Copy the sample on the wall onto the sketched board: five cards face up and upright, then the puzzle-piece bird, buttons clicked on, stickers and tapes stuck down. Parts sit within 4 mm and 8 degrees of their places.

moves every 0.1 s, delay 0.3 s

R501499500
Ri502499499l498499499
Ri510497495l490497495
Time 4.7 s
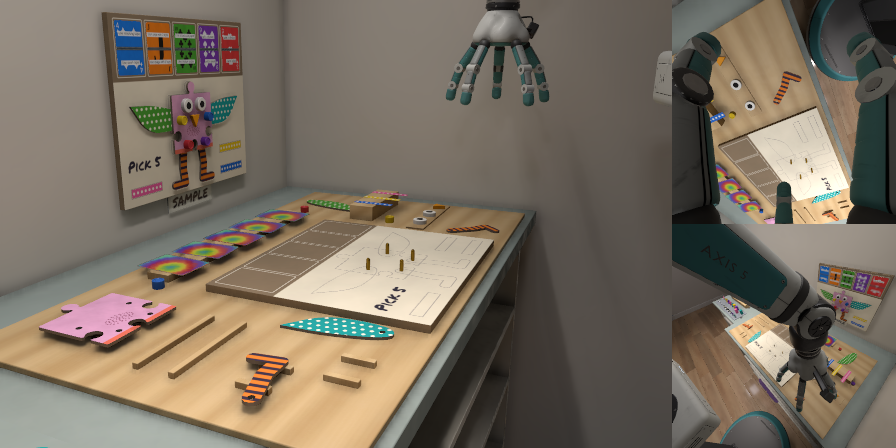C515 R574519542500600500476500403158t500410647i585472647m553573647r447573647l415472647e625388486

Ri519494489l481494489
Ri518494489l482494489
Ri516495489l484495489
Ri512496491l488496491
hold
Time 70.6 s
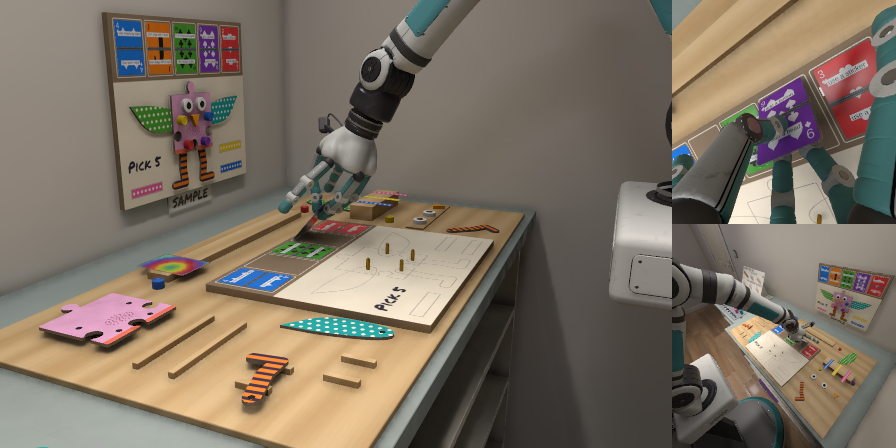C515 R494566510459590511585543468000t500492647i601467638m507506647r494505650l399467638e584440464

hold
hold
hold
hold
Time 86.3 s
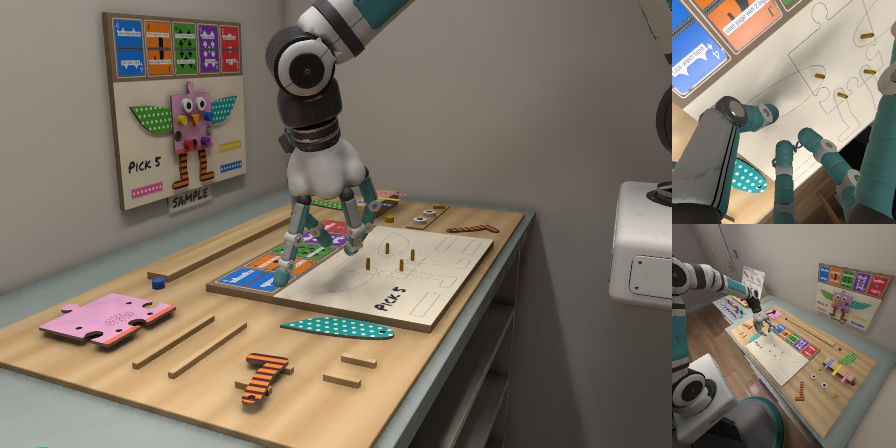C515 R501561451524592530590490457028t500478647i613463629m513518647r488518647l390464632e570445439

hold
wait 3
R500500501
hold
hold
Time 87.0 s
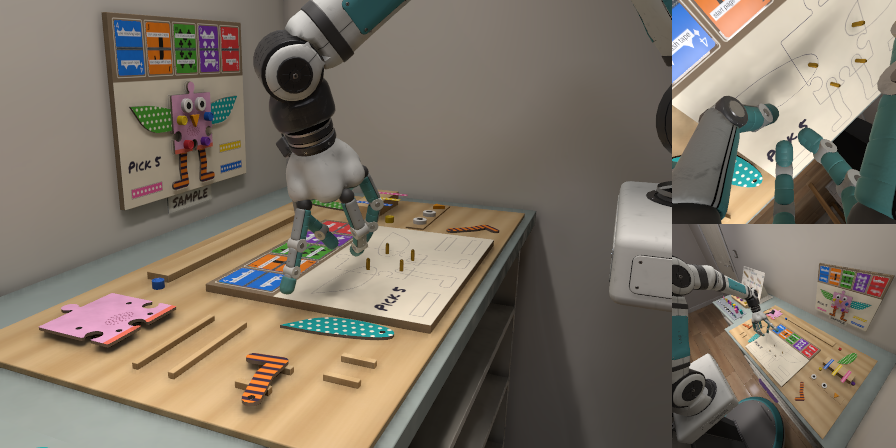C515 R502561450527591530589488456028t500478647i613463629m513518647r488518647l390464632e569446438

hold
R502509500499500500500
R502520500
R501521500
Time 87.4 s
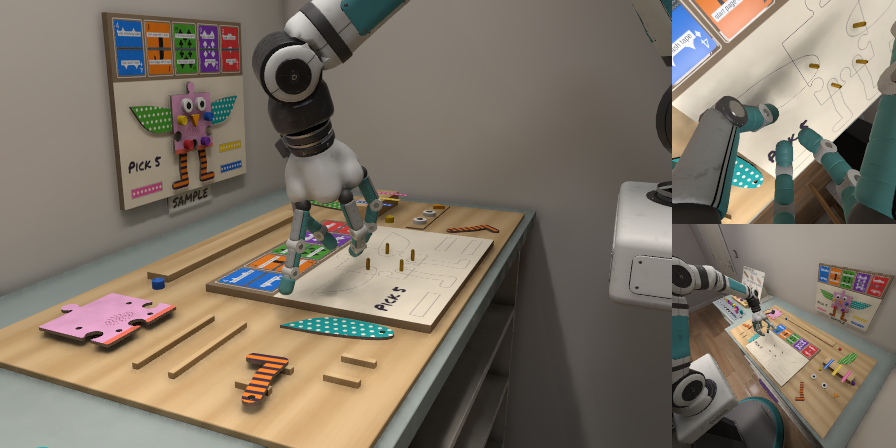C515 R502561450527591530589488456028t500478647i613463629m513518647r488518647l390464632e569446438

R501517500
R504510498
R507504495
R509500493l497499497
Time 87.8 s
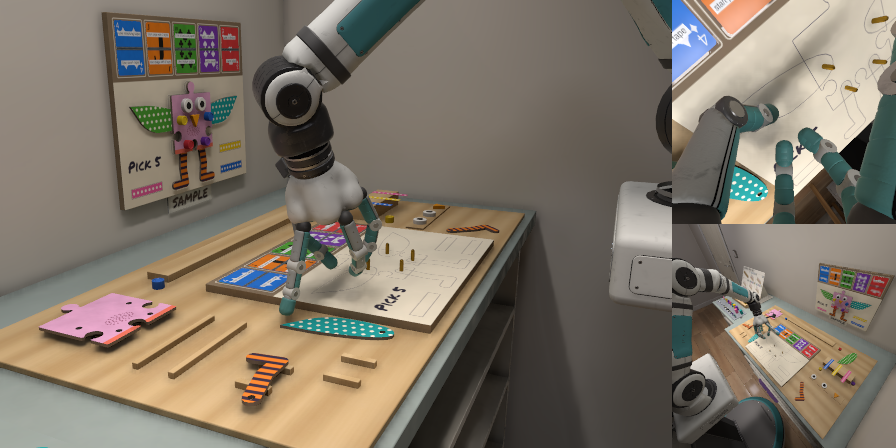C515 R502570450528591530589487457028t500478647i613463629m513518647r488518647l390464632e565449438

R509500493
R509500493
R509500493l497500497
R509499493
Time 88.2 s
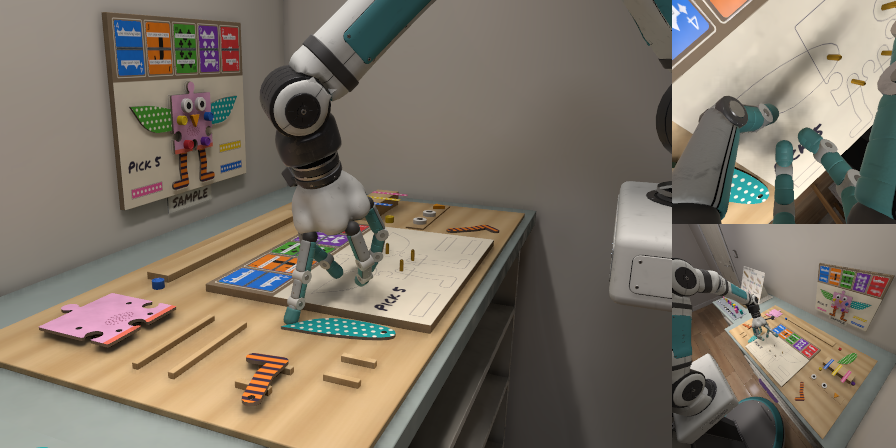C515 R505571447527592529589488456028t500478647i613463629m513518647r488518647l389463631e566448437

R509499493l497501497
R509500493
R509500493l497500496
R509499493l496500496
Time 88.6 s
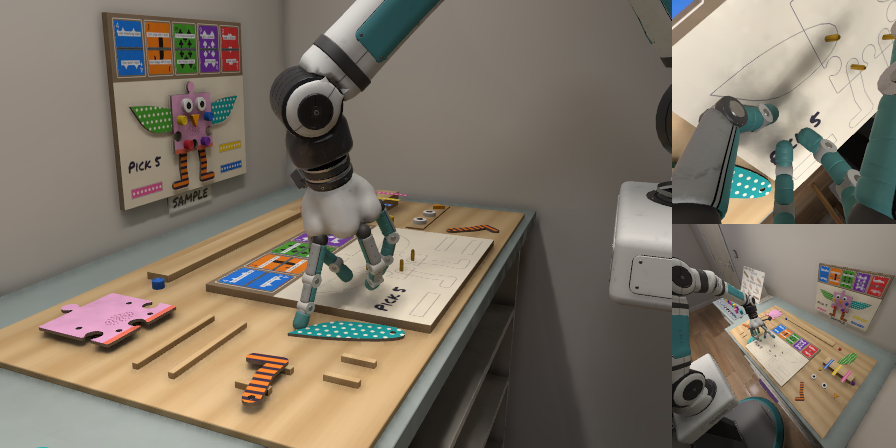C515 R508571444527592529589488456028t500478647i613463629m513518647r488518647l389463630e568447436

R510499493
R509500493l496500495
R509500493l496500495
R509500493l496500495
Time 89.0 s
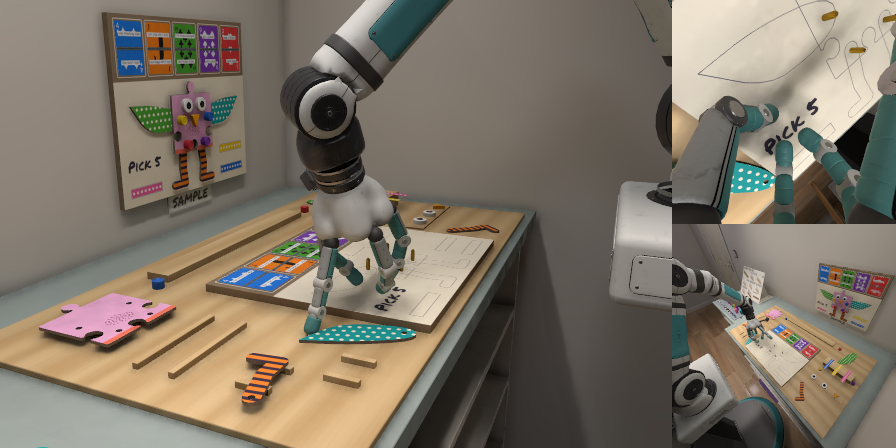C515 R512571441527592529589488456028t500478647i613463629m513518647r488518647l389464630e570445434

R509499493l496500494
R509499493l496500494
R509500493l499500497
R508499494l498500496
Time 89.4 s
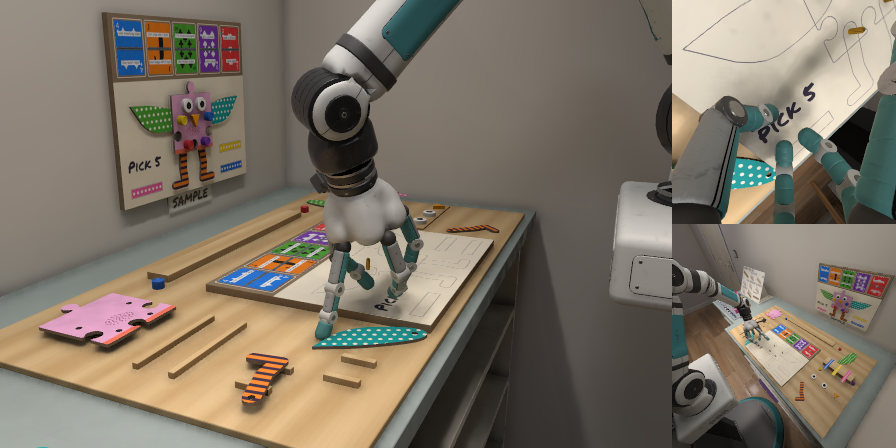C515 R515571437527592529589488456028t500478647i613463629m513518647r488518647l388464630e572444433

R506496495l498499495
R504489498l497499494
R501481501l495498494
R500478501l498499498
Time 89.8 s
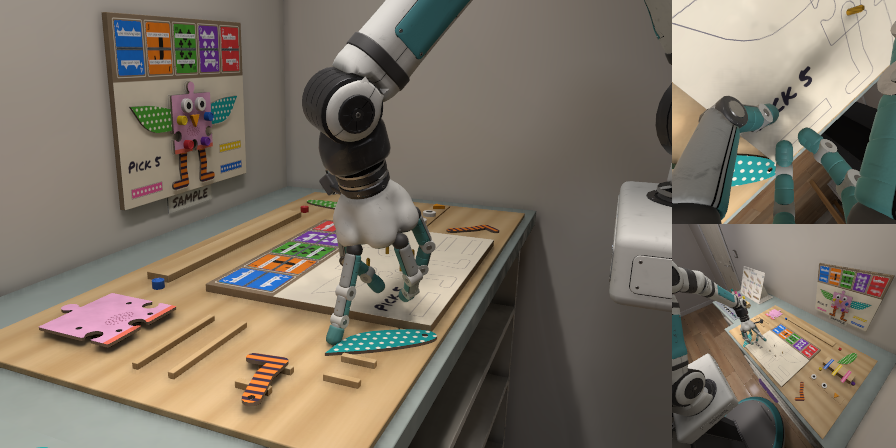C515 R518570434527592529589488456028t500478647i613463629m513518647r488518647l388464630e574443432

R501480501l499499499
R501488500
R501495500
hold
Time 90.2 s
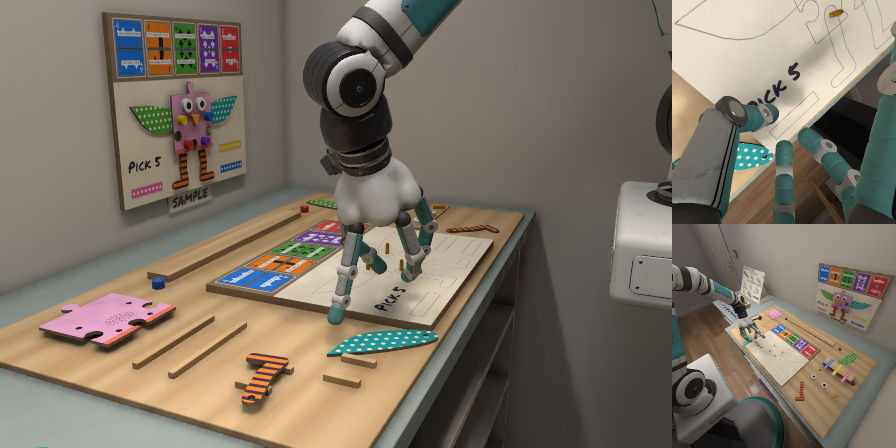C515 R518562434527592530589488457028t500478647i613463629m513518647r488518647l388464630e578441433

hold
R500501495499507503500t500499500r499501500
R498502489497516507500t500496500m502503500r497504500
R497504482495524512500t500492500m504506500r495506500
R496506476493531516500t500490500m506509500r494508500
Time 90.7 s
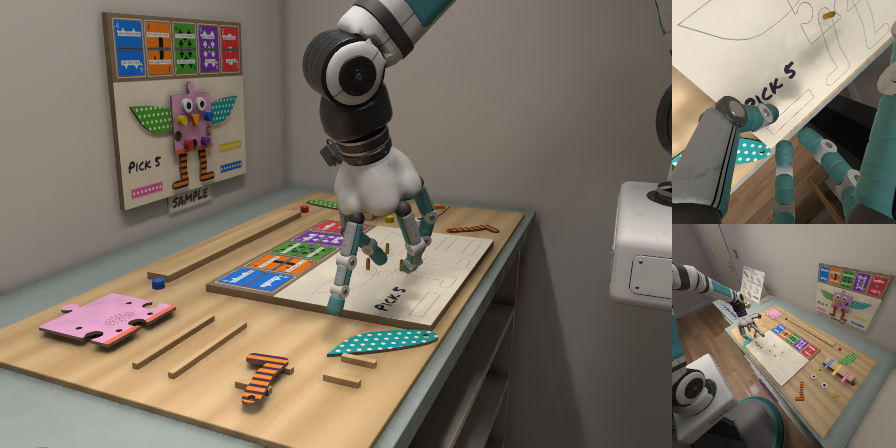C515 R518561434527592529589488455028t500478647i613463629m513518647r488518647l387463629e579440433

R495506472493535517500
R495506472493535516500r497504500
R496509477493529514500
R498512484495521511500
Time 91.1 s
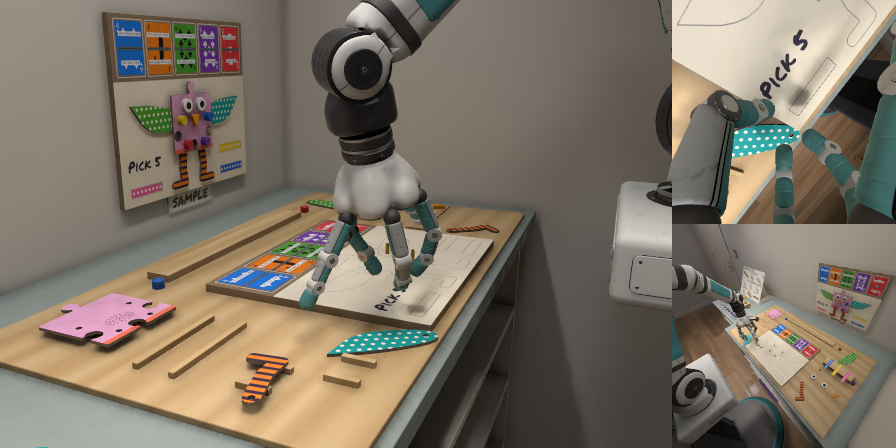C515 R515564424517598512565498424044t500469647i613463629m517524647r483524647l387463629e583438434

R499513492497512506500
R500512497
R501508500
R501502500500500500500
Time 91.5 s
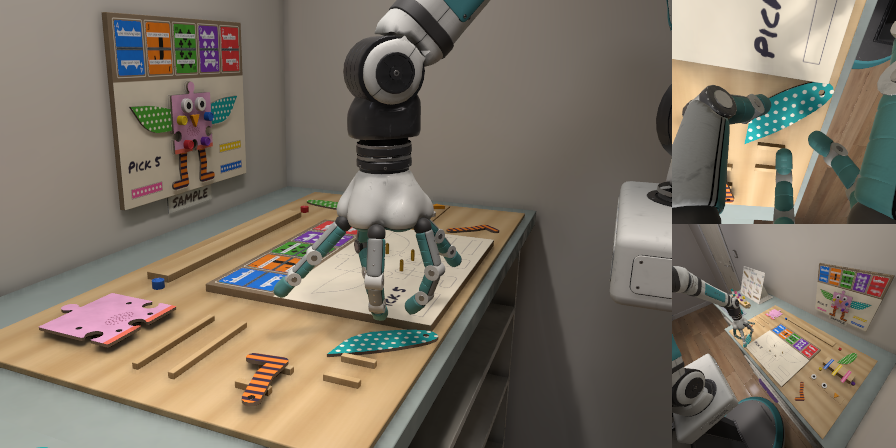C515 R513569415501600501531501405050t500467647i613463629m519527647r481527647l387463629e585438433

hold
hold
R502508501
R502515501
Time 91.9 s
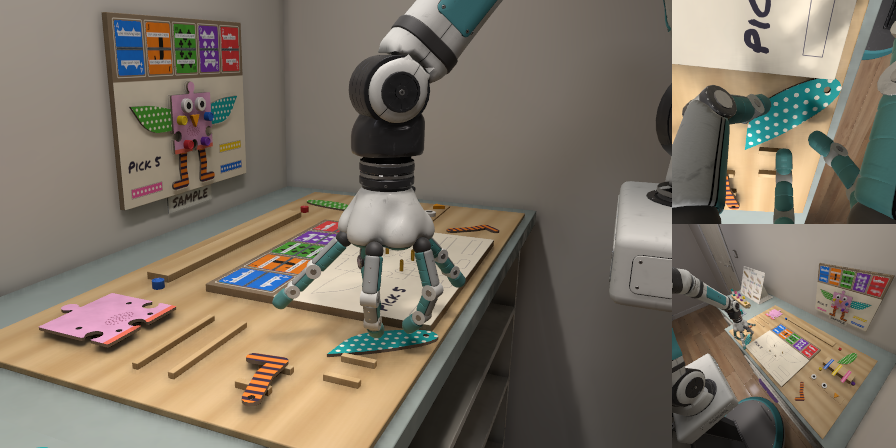C515 R513572414500600500529500404050t500467647i613463629m519527647r481527647l387463629e584438433

R501515501500501501500
R501511501
hold
hold
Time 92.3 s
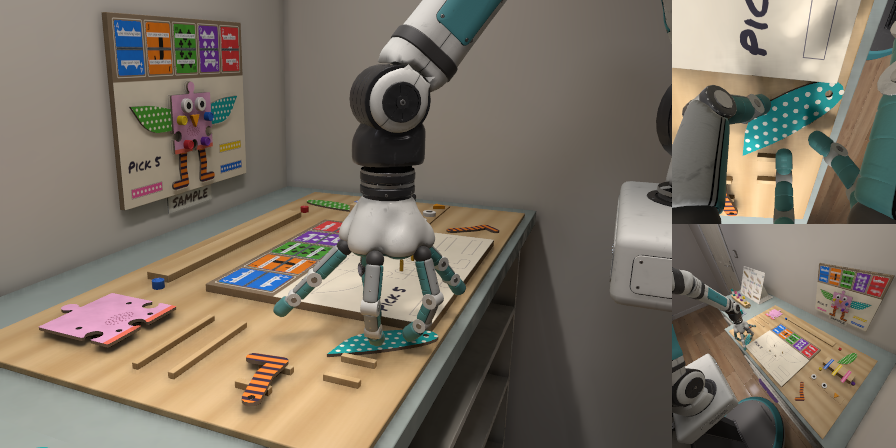C515 R513576414500600500529500404050t500467647i613463629m519527647r481527647l387463629e580440432

R501501501t500503500m499499500r501498500
Rt500506500m497496500r503496500
hold
Rt500507499m497496500r503495500
Rt500508499m501500500r501499500
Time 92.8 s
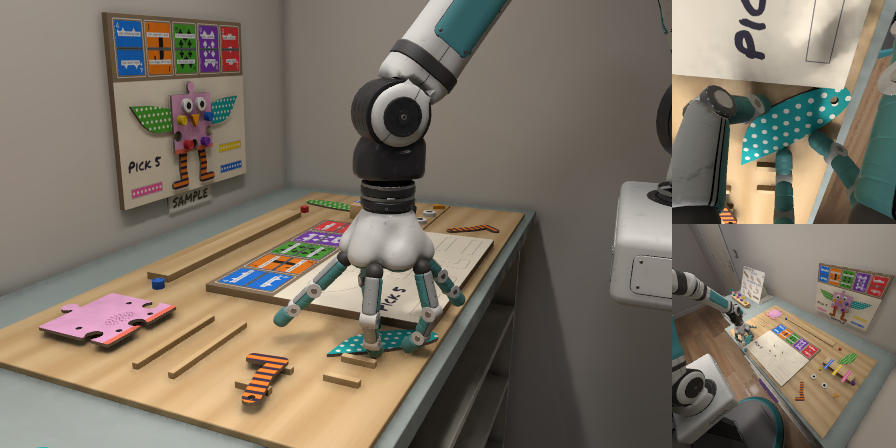C515 R513578414499600500528500404049t500468647i613463629m519526647r481526647l387463629e580440432

Rt500504498m499498499r502498499
Rt500506497i496501504m497496498r503496498l503501502
Ri494502505m496495498l505502505
Ri494502505m498496499l506502505
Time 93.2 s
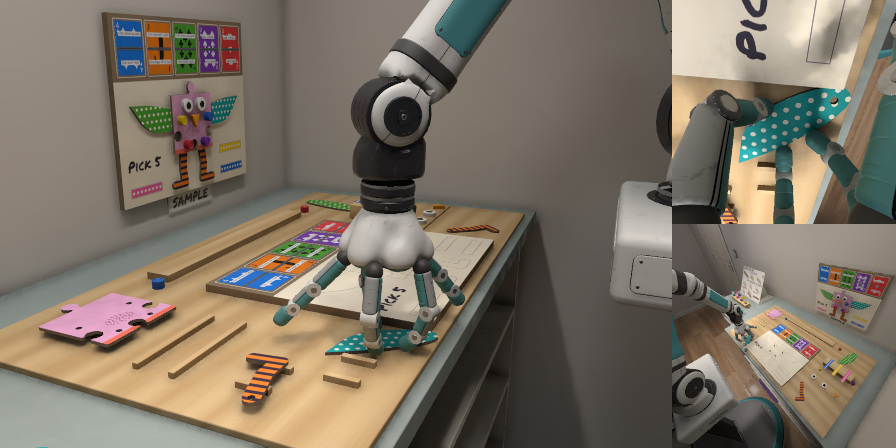C515 R513578415499600501528501404043t500471648i613463629m518525647r483524647l387463629e580440432

Ri494502505l504501503
Ri494502505
Ri494502505l504501503
Ri496501503l505502504
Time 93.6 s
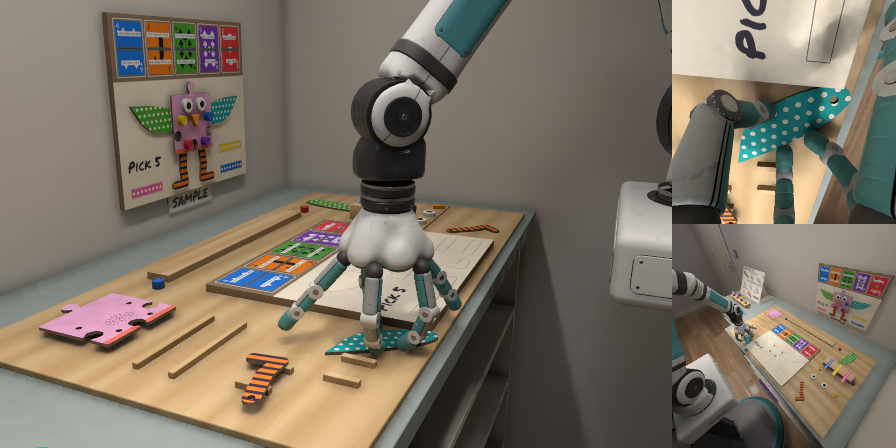C515 R513578414499600500528501404039t500474646i606465635m516524646r484523646l394466635e580440432

R502500500
R502493500i501500499
R502485501i500500499l501500500
R501480502
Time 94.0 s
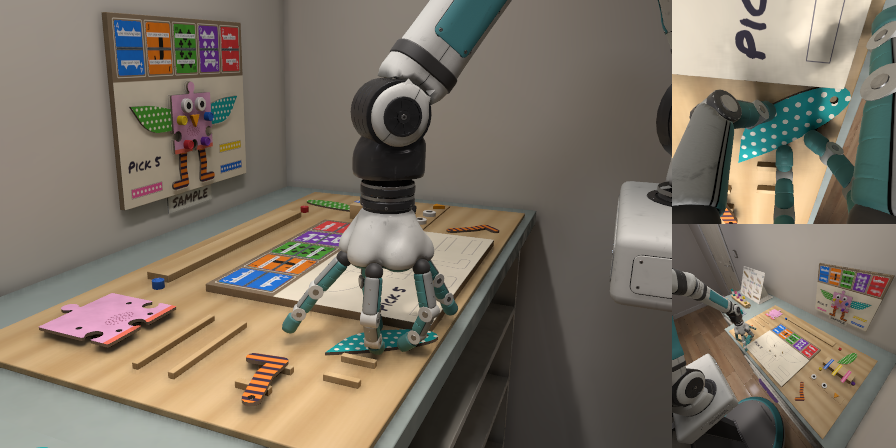C515 R513578414499600500528501404039t500474646i601467639m516523646r484522646l398467639e580440432

R501479504499502500500i497501502m499498499l501500500
R502482507499505500500i497501502l503501501
R503486513500509500500t500503499m499499499
R504491528500519500500m499499500
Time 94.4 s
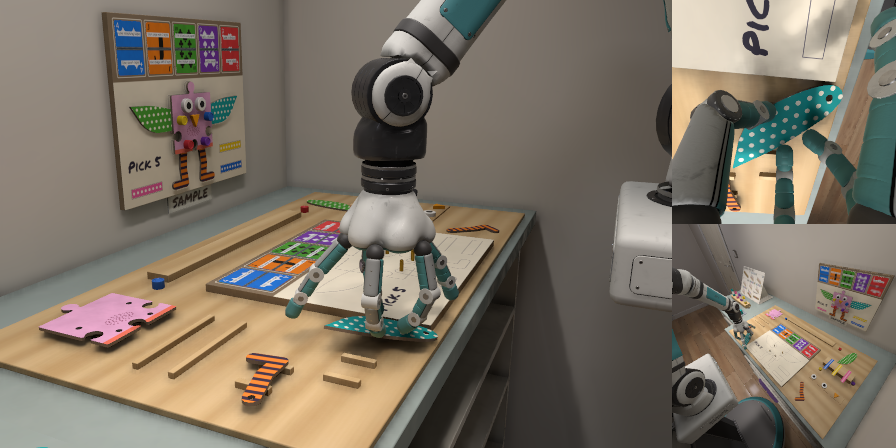C515 R513571415499600500527500404036t500475646i600467639m516521646r485522646l400467639e585438434

R506495544500529500500t500498501i515495489m501501501r499501501l485495489
R507497553500535500500t500500502m499499501r501498501
R507499555500538499500t500501502m498498501
R507499556500539499500t500503501r502497501
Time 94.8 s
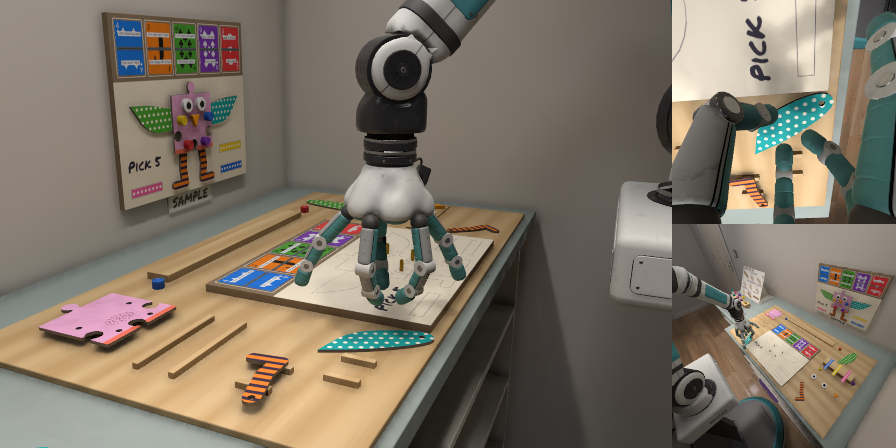C515 R514566427499600499499499400033t500477645i601467639m515521645r485520646l400467639e590435438

R508499556501539500500t500505500m498497500r503496500
R507499551501535500500t500505500m497496500r503496500l499500499
R504500530501520500500t500505500r503495500
Rt500505500m497496500r503496500
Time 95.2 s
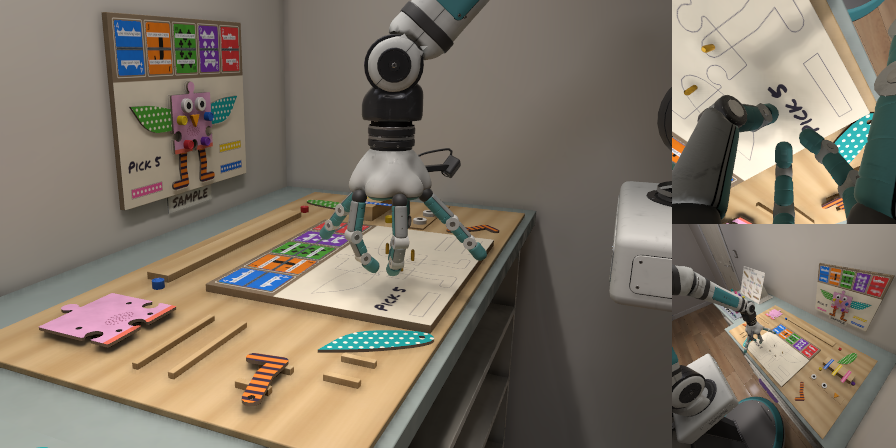C515 R517566451500600499443499418028t500479647i613463629m513519646r487518647l388463630e592434445

Rt500505500m497496500r503496500
R501499500500500500500t500505500m497496500r504495500
Rt500505500m497496500r504495500
Rt500505500m497496500r504495500
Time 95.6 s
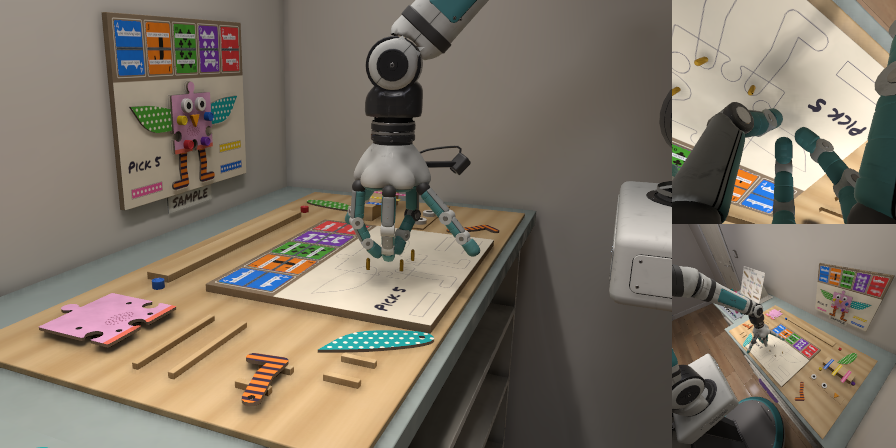C515 R518566459500600500429500429016t500486647i613463629m510514647r491513647l387464629e592435447

Rt500505500m497495500r504495500
Rt500506500m497495500r505494502
Rm496495499r504495501
Rm494494501
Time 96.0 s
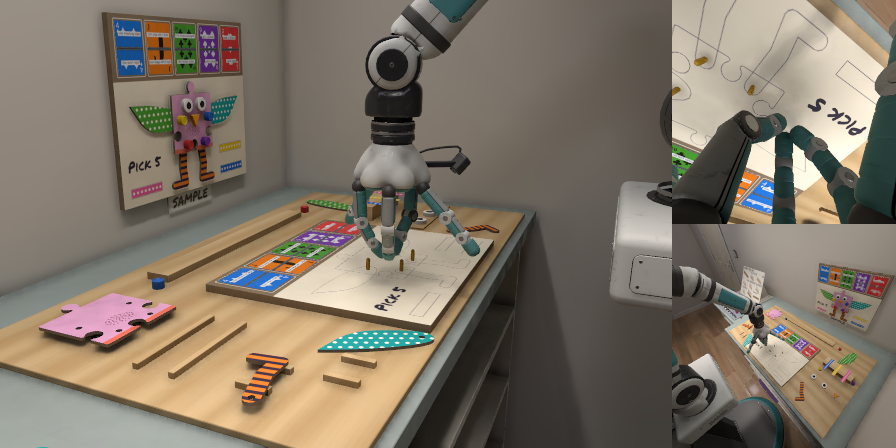C515 R518566459500600499429499430005t500492647i613463629m508510647r494508648l387464629e592435447

Rt500505497i499500501m495496498r505494497l501500501
Rt500505497i497501503m496497496l503501503
hold
Ri498501502m496497497r506495497l504501504
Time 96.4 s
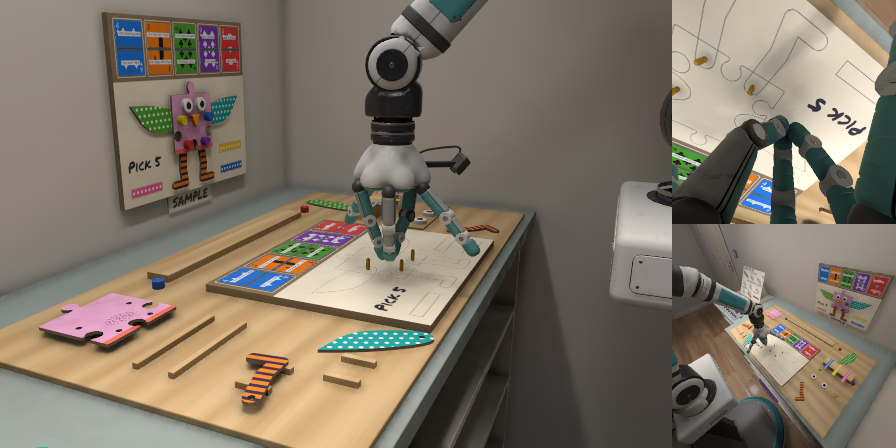C515 R518566459500600499429499429000t500494648i613463629m507506650r494505651l387464629e592435447

Rt500505497i498501501m495497497l504501503
Ri498501502l504501503
Rl502501502
Rl503501502
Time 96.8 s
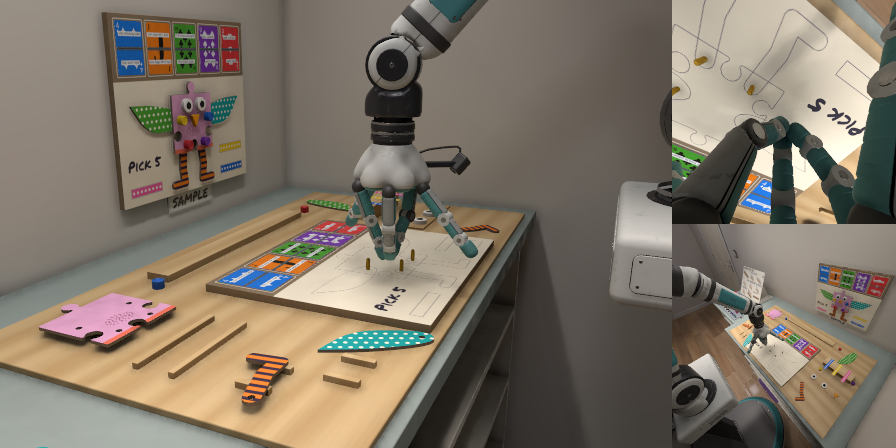C515 R518566459500600500429499429000t500494647i610464632m507507648r494505651l391465633e592435447

Ri500500499l504501503
Ri499500500m496496497l502501501
Ri499500500l502501501
Rt500501498i501500499m497499498r504498498l499500500
Rt500492499i504499497m502505499r498505499l495498496
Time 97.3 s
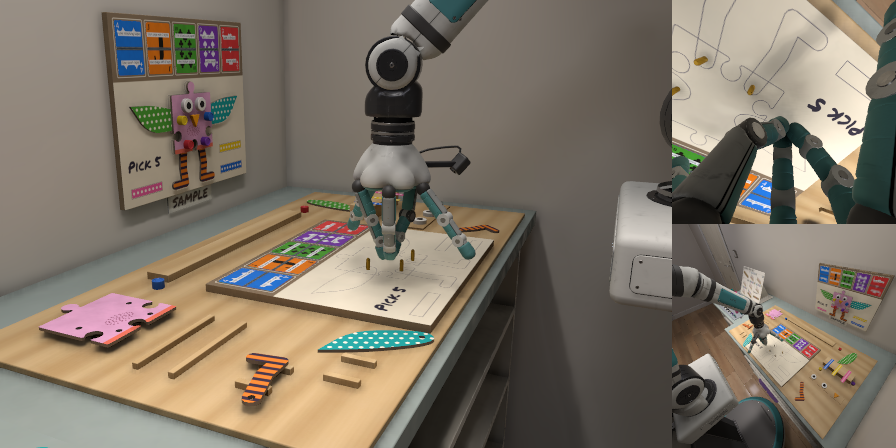C515 R518566459500600500429499429000t500494647i606466635m507506648r495505651l396466637e592435447

Rt500484499i505498496m506511499r494511496l492497493
Rt500484500i505498496m506512500r492515497l495498496
Ri503499497m505509500r492513498l496499497
Rt500496500l496499497
